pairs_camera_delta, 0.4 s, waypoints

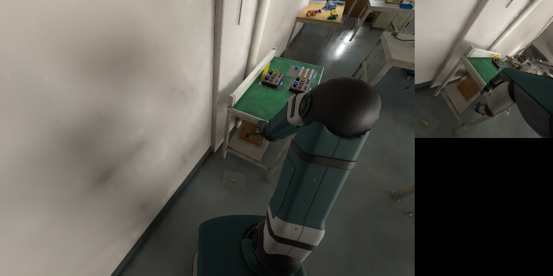R 273 -17 839, 4 50 86, 22 -85 48, 12, tips 15 28 125, 15 67 126, 7 44 74. Base. Head 0 50. Camera 1613, 0 -64 -77

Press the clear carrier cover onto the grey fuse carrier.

position x=+0 y=+5 z=+6 thumb thumb_x=+0 thumb_y=+0 thumb_z=+0 index index_x=+0 index_y=+0 index_z=+0 middle middle_x=+0 middle_y=+0 middle_z=+0 | head pan=-0.1 tilt=+0.0
